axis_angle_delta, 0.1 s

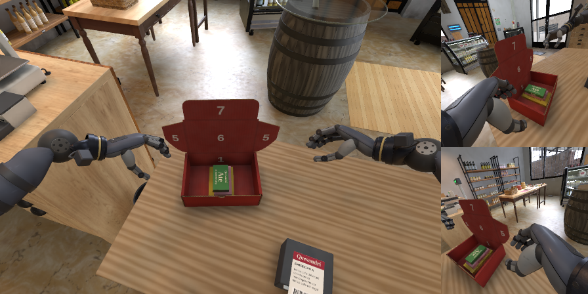R 484 -261 1002, -5 75 -66, 97 18 14, 30, tips 15 24 124, 21 69 125, 4 70 125, -13 70 122, -27 72 109. L 456 179 976, -15 -50 -85, -77 60 -22, 64, tips 15 -7 124, 21 -86 126, 4 -86 125, -13 -87 122, -27 -89 109. Base. Head 0 52. Camera 125 0 1479, 61 0 -79, 0 -100 0

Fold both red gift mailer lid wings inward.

right position: 0.0 0.0 0.0; gripper: 3.0; thumb: 0.0 0.0 0.0; index: 0.0 -0.1 0.0; middle: 0.0 0.0 0.0; ring: 0.0 0.0 0.0; little: 0.0 0.0 0.0
left position: 0.5 1.7 0.6; rotation: -0.46 0.35 0.81 8.6; gripper: 6.5; thumb: 0.0 0.0 0.0; index: 0.0 0.0 0.0; middle: 0.0 0.0 0.0; ring: 0.0 0.0 0.0; little: 0.0 0.0 0.0
base: 0.0 0.0 0.0
head: 0.1 0.0
